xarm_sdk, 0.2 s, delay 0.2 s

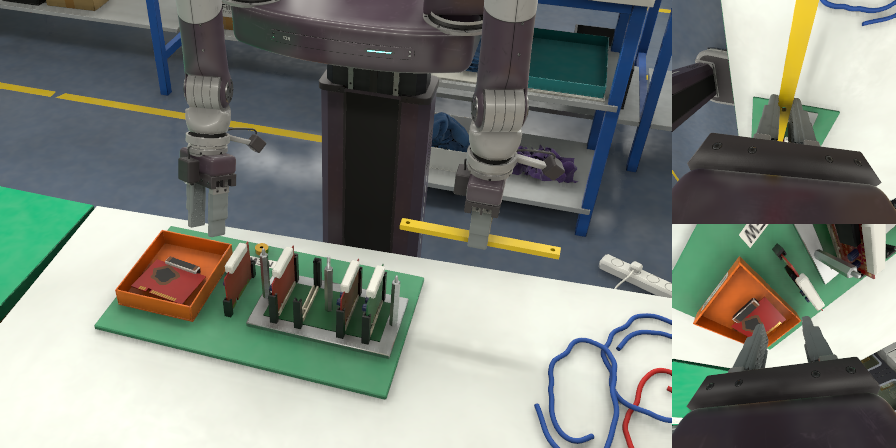R 415 -148 897, 36 4 -93, 47 85 22, 49. L 370 293 946, -1 0 -100, 100 1 -1, 18. Base. Camera 1293 347 1678, -75 -23 -62, -30 96 0
right.set_servo_cartesian([415.0, -147.8, 897.2, 166.7, 16.6, 147.4])
right.set_gripper_position(445)
left.set_servo_cartesian([369.9, 293.2, 946.1, -179.6, 0.1, 90.4])
left.set_gripper_position(159)
base.move(0.0, 0.0, 0.0)

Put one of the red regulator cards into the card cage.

right.set_servo_cartesian([428.6, -98.3, 899.4, 179.3, 2.5, 176.0])
right.set_gripper_position(321)
left.set_servo_cartesian([369.8, 293.4, 946.4, -179.6, 0.2, 90.4])
left.set_gripper_position(0)
base.move(-0.1, -0.2, 0.0)
